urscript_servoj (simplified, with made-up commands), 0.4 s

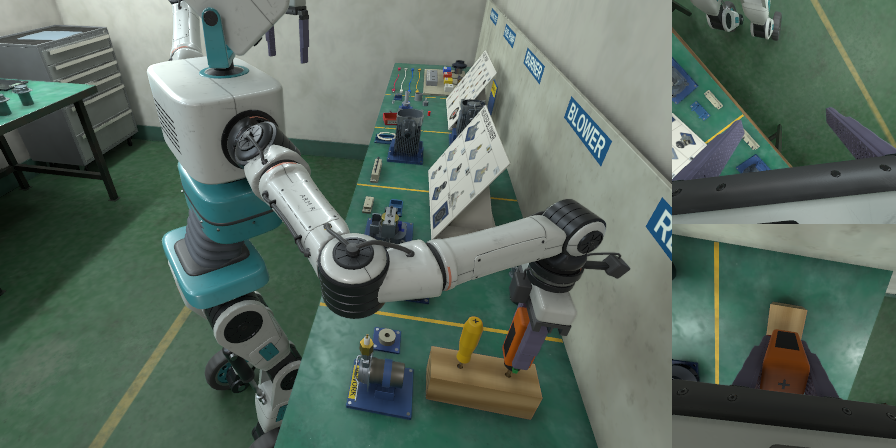R joints 126 101 -119 83 -97 96 27, 303 -654 143, 0 0 -100, -69 -72 0, 42. L joints 155 54 -125 95 -53 108 -126, 379 330 425, 0 0 -100, -32 95 0, 128. Torso joints 380. Base. Camera -195 -845 713, 44 68 -58, 84 -54 0
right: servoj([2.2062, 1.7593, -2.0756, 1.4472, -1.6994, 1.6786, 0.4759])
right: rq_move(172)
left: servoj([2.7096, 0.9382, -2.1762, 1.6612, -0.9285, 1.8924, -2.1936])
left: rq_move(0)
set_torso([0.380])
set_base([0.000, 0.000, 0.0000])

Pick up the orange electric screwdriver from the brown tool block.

right: servoj([2.2149, 1.7436, -1.9872, 1.4474, -1.7059, 1.7761, 0.4779])
right: rq_move(191)
left: servoj([2.7101, 0.9405, -2.1767, 1.6619, -0.9294, 1.8927, -2.1945])
set_base([0.000, 0.000, 0.0001])
